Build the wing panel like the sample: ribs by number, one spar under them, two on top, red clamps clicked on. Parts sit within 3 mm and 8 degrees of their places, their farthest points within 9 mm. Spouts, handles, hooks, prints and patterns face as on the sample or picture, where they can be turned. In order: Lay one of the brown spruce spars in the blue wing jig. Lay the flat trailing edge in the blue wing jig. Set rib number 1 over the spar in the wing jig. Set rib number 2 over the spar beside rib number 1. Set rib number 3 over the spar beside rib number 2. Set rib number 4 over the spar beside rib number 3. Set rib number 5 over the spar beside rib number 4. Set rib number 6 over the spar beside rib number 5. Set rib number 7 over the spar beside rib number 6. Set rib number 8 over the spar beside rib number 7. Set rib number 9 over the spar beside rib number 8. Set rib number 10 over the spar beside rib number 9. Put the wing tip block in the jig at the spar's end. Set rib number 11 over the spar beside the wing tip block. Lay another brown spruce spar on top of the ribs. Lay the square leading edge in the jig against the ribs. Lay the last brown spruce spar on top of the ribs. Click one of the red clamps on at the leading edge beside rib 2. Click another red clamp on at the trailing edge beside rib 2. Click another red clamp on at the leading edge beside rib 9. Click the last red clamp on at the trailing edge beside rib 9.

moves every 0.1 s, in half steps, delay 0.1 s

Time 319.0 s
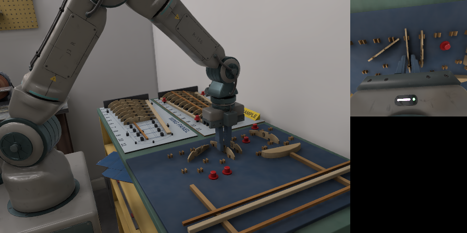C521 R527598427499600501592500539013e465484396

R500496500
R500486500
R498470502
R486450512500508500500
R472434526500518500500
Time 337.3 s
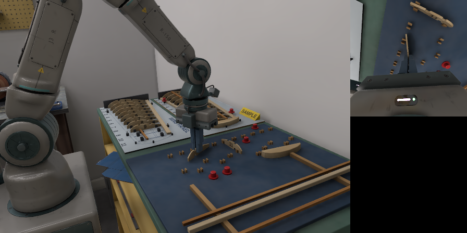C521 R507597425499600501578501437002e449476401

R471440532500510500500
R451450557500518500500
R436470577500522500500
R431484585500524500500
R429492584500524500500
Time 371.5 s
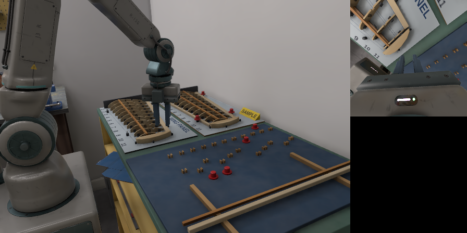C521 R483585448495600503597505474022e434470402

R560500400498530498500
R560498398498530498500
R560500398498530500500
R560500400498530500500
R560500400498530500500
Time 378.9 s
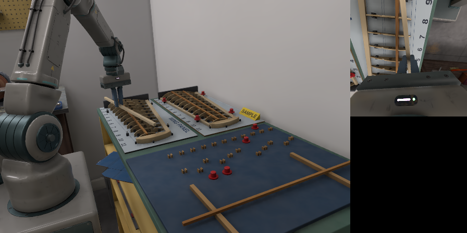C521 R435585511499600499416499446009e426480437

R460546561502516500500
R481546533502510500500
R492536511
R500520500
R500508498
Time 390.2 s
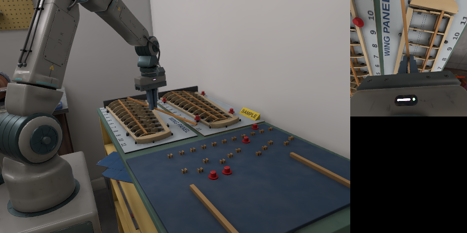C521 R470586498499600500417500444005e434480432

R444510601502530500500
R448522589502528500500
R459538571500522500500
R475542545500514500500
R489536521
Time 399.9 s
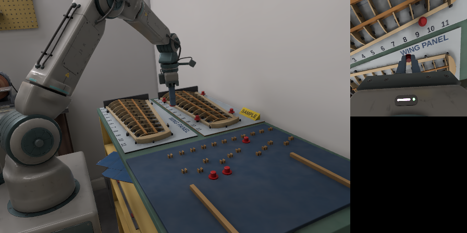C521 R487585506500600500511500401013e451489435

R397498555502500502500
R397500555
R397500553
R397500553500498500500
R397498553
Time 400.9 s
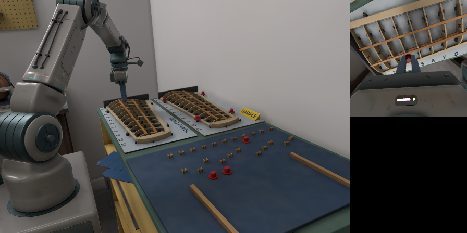C521 R434585533499600500512500401013e431492452

R410526545
R428534538
R458534522
R482528509
R498516502
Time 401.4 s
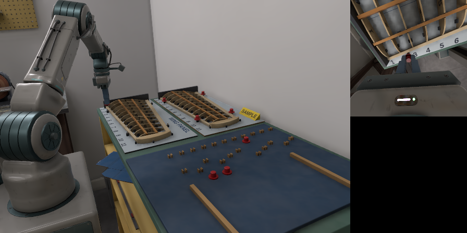C521 R414592544500600499512500401013e422500462

R500508500
hold
hold
hold
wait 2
R502508498
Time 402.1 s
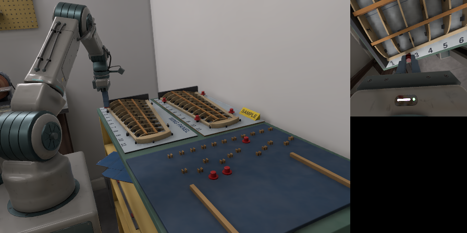C521 R414594544499600500512500401013e422501463

R502516498
R502518498
R500516498
R500520500
R500526500
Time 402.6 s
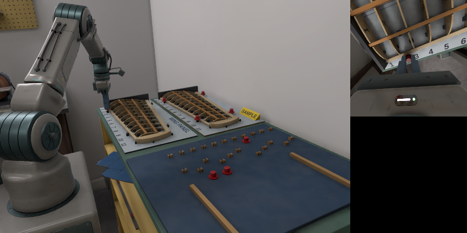C521 R414597544499600500512500401013e422502463

R500524500
R502524500
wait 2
R502516500
R502506500
R502500500
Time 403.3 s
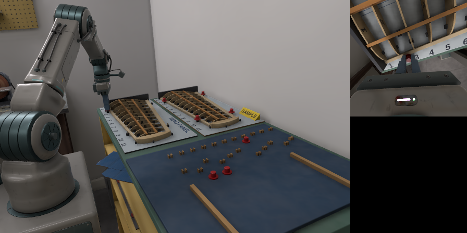C521 R414598544499600500512500401013e422503464

R502496500
hold
hold
R502496500500500500512
hold
hold
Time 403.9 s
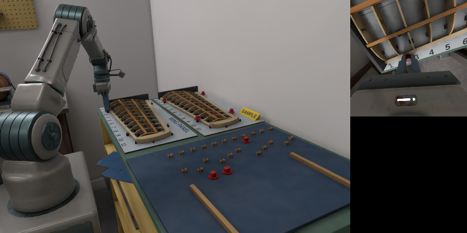C521 R414598544499600500512500401022e422502464

hold
R500494500
R500482500
R507464493
R523448481
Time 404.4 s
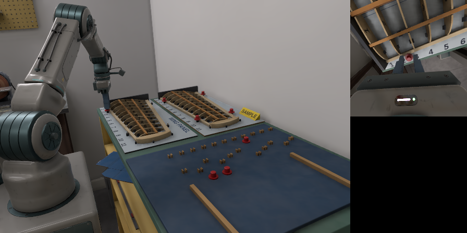C521 R414595544499600500512500401025e422502463

R546446462
R569458444e536454447
R585476434
R591488431500498498500
R592496429
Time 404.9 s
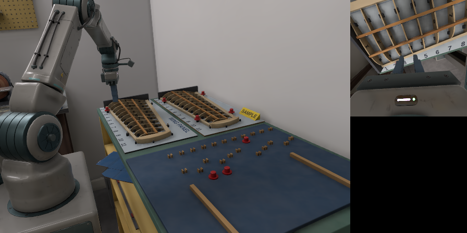C521 R430585532499600500512500401025e428492453

R592498429
R594500429
R592500429
R590500429500500498500
R590498429
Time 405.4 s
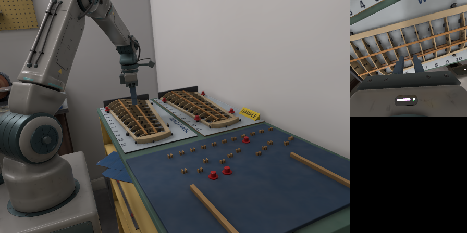C521 R453585514500600500513500401025e436484439

R592500429
R592500429498500498500
R592500429
R592500429
R592500429
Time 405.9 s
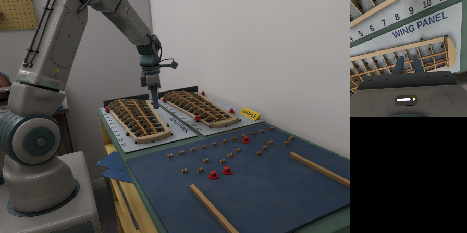C521 R476585496502600500513500401025e441481429

R591500431500498498500
R589498431
R592500429
R592500429
R592500429e539508469
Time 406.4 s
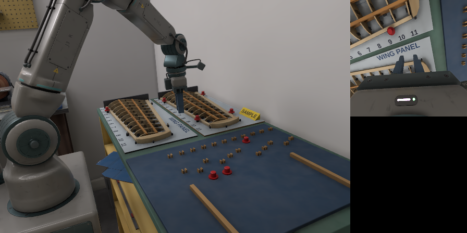C521 R499585479502600501514501401025e448480421

R592500429
R592500429498500498500
R591500431
R589500431
R590502429500500498500
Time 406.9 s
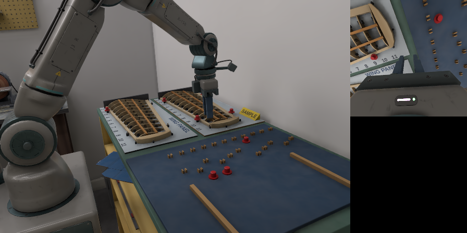C521 R523585461503600501514500401025e458483414

R592504429
R585510434
R576518441
R557520456500498498500
R534520473
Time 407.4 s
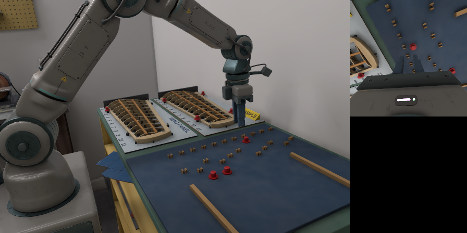C521 R544588445504600501514500401025e469490409

R516516488
R505510497
hold
hold
R500500500
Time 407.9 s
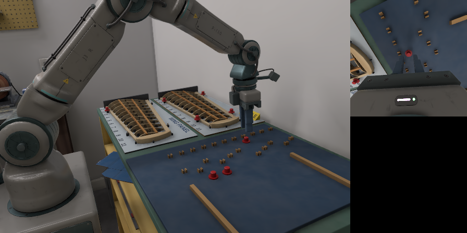C521 R547590442505600501515500401025e473492408

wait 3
R498522500
R498544500
R500548500
R500532500
R500518500
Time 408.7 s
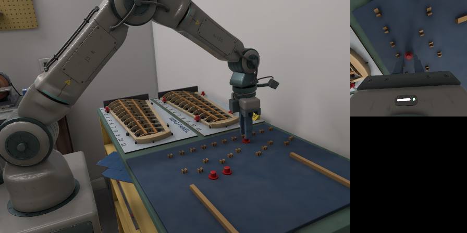C521 R547597442505600501515500401025e475495409

R500510500
hold
hold
hold
R500500500500500500475
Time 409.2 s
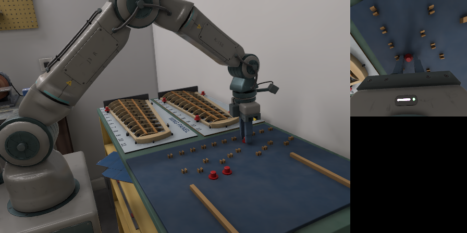C521 R547600442505600501515500401025e476496409

hold
hold
hold
R500494500
R500482500
R495462505
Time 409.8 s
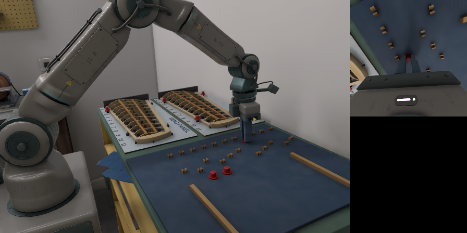C521 R547600442505600501515500401013e476495409

R487442516
R474438539
R456452566
R443472584
R437484594
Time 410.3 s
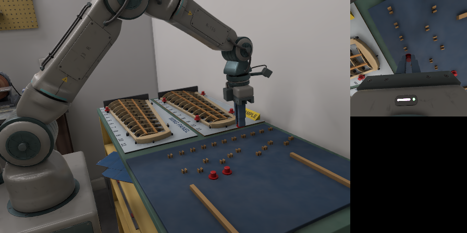C521 R542588449505600501515501401013e469490411

R437492594
R437498594
R437500594e482502536
R435500593
R437500594
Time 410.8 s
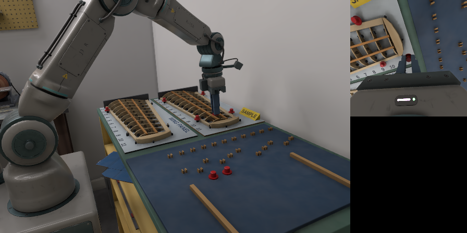C521 R526586473505600501515500401013e462489421

R437500596
R437500596
R435500593
R435500593
R437500594
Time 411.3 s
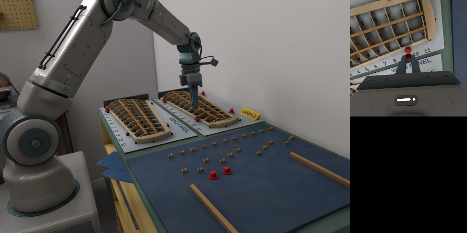C521 R511586495505600501515500401013e458491432

R437500594
R437498594
R435500593
R435500593502500500500
R437500594
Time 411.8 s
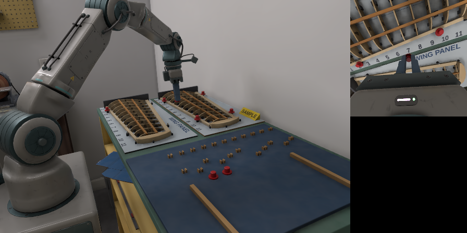C521 R493585521505600500515500401013e452498446

R437498594
R437500594
R435502593
R436506591
R437510594
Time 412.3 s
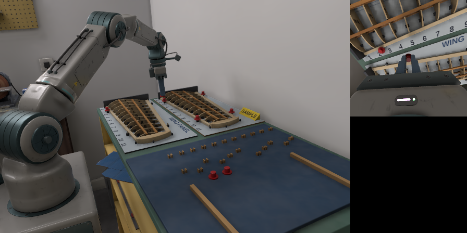C521 R477585545504600501515500401013e446511462

R443520584
R455532568
R469536546
R484530524
R495522509
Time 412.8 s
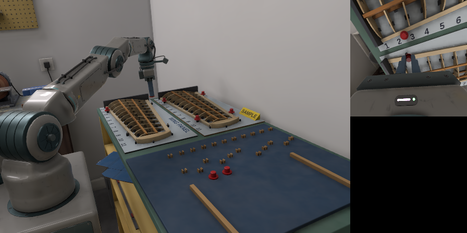C521 R464592563504600501515500401013e438537478

R502512500
hold
hold
R500500500
R500500500
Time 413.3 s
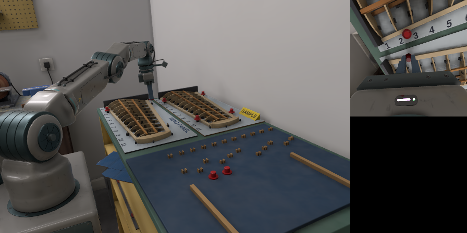C521 R463595565504600501515500401013e437540479

hold
hold
R500508498
R500516498
R500518500
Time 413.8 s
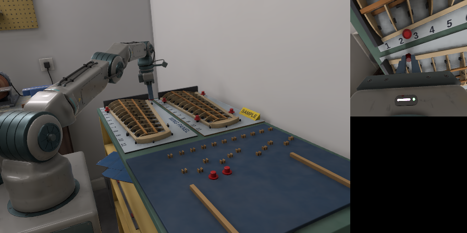C521 R463595565504600501515500401013e437540479

R500514500
R500514500
R500516500
R500520500
R500524500
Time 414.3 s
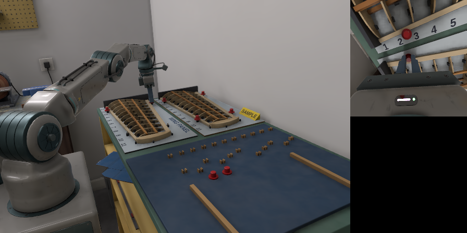C521 R463599564505600501515501401013e438539479

R500526500498500502500
hold
hold
R500516500
R500506500
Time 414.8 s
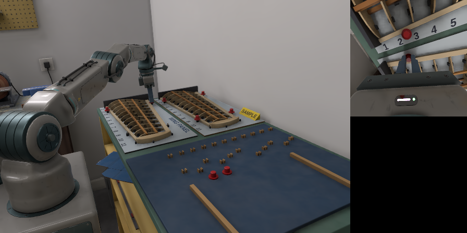C521 R463599564504600502515501401013e438539479

R500500500
R500496500
hold
hold
hold
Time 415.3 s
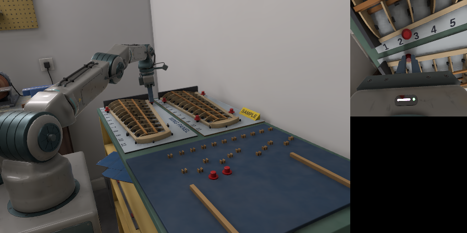C521 R463598564504600501515500401013e438540479

R500496500
R500492500
R500490500
R500490498
R500496500
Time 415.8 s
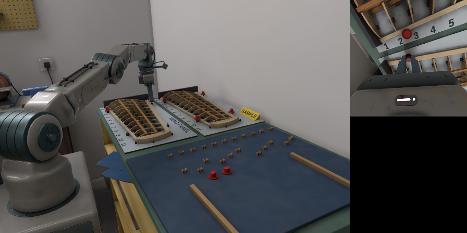C521 R463597565504600501515500401013e437541479

R500504500
R500512500
R500514500
R500516500
R500518500
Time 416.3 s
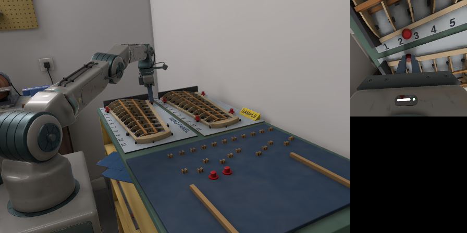C521 R463598565504600501515500401013e437540479

R500524500
R500532500
R500534500
hold
hold
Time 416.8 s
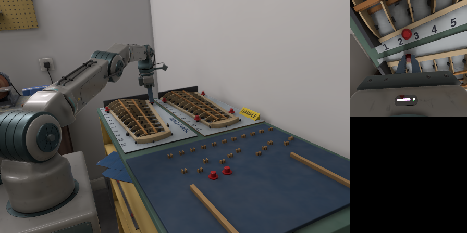C521 R463599564505600502515501401013e438539479

R500520500
R500508500
R500502500
R500498500
R500496500
hold
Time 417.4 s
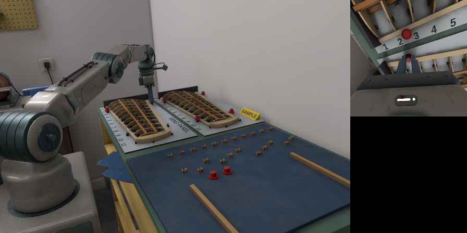C521 R463599564504600501515500401013e437540479

hold
hold
R500496500
R500492500
R500490500
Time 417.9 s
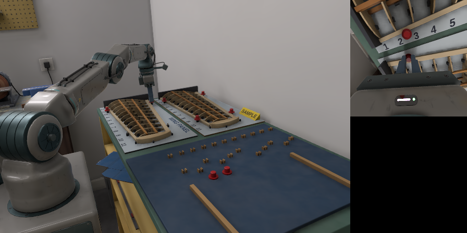C521 R463598565504600501515500401013e437540479

R500490498
R500496500
R500504500
R500512500
R502514500
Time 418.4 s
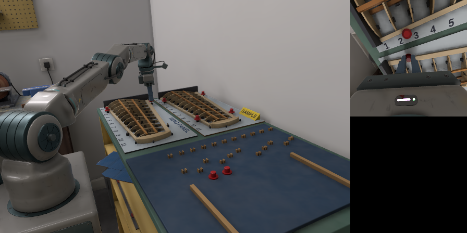C521 R463597565504600501515500401013e437541479

R500520500
R500524500
R500528500
R500538500
R500542500
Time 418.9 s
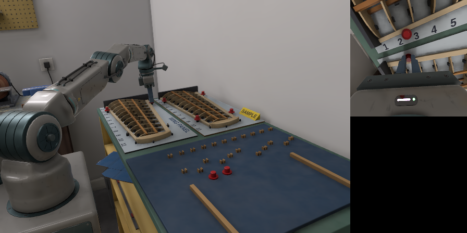C521 R463599564505600502515501401013e438539479

hold
hold
hold
R500522500
R500508500
R500500500
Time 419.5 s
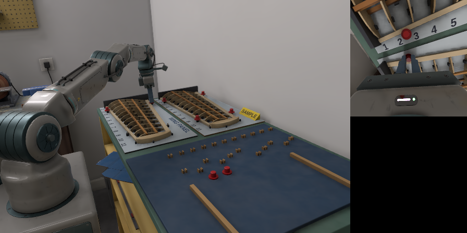C521 R463599564505600502515501401013e438539479

R500496500
hold
hold
R500496500500500500512
hold
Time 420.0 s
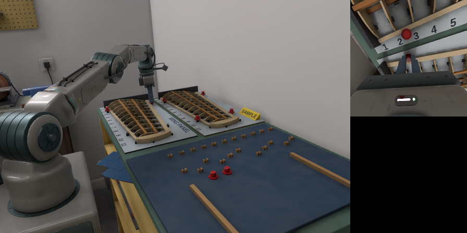C521 R463599564504600500515500401013e437540479

hold
hold
R500498500
R500488500
R501474496
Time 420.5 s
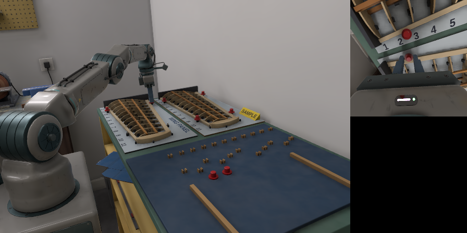C521 R463598564504600500515500401025e437541479

R505454483
R512440463
R519446440
R524464423e527372427
R529480405
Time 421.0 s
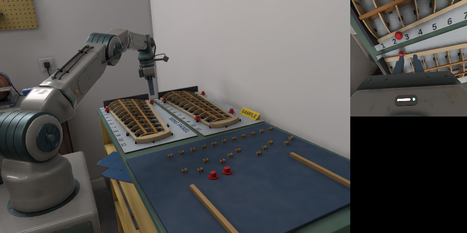C521 R466587556504600501515500401025e439524473

R532490396500500502500
R531496389
R531500389
R531502387
R533502388
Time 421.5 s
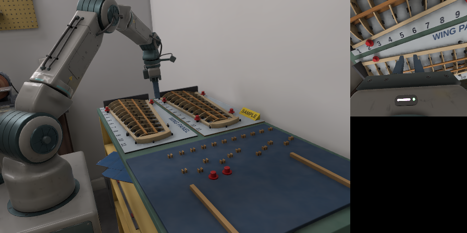C521 R474585530504600501515501401025e444498452

R533500388498500502500
R533500390
R533500390
R533500390500502502500
R533500390
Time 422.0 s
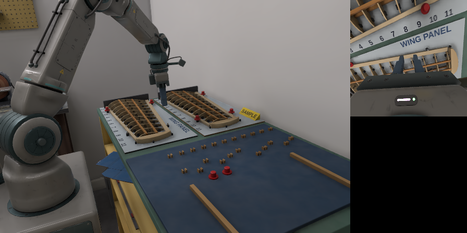C521 R482585501503600501515500401025e445485434

R533500390500500502500
R533500390
R533500390498500502500
R533500390
R533500390
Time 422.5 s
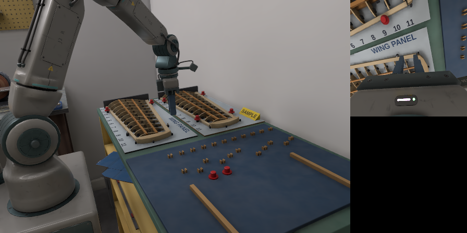C521 R491585474502600501514501401025e443477418

R531500389
R531500389500500502500
R533500390
R533500388
R533500390
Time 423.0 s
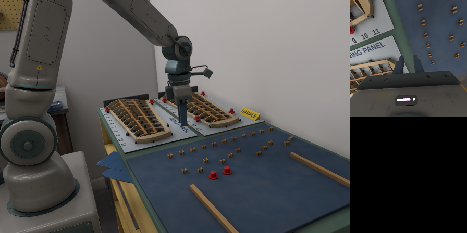C521 R499585446501600501514501401025e440473406

R533500390
R533500390498500502500
R533500390
R533502392
R533506392
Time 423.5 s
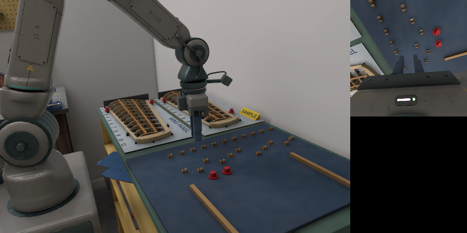C521 R508585418500600501514501401025e440472398

R530512397
R526518409500500502500
R520520434
R512520461
R506514485
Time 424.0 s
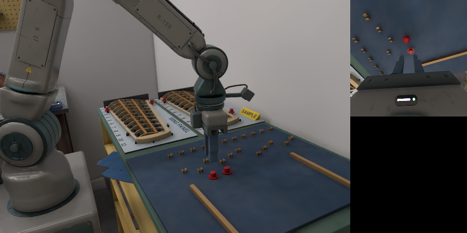C521 R514589396499600501514501401025e446474392

R501508496
R500504498
hold
hold
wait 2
R500524502500506500500e513506494
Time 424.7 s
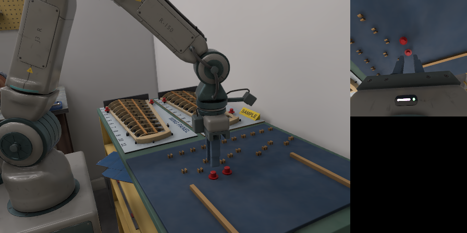C521 R515590394499600500514501401025e448474392

R500546502500512500500
R500548500
R500532500
R500518500
R500510500
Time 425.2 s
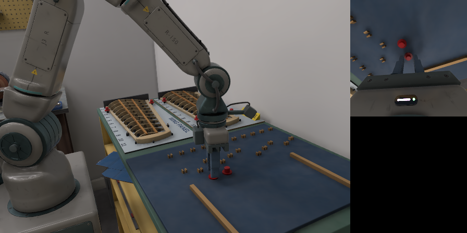C521 R515598395499600501509501400025e453477391

R502504500
hold
R500500500
hold
R500500500500500500475
hold
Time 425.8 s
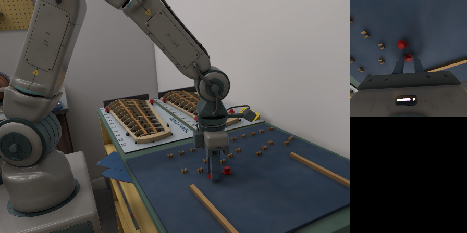C521 R515600395499600500509501400025e454477391

hold
hold
R500498500
R500488500
R498472502
R491452509
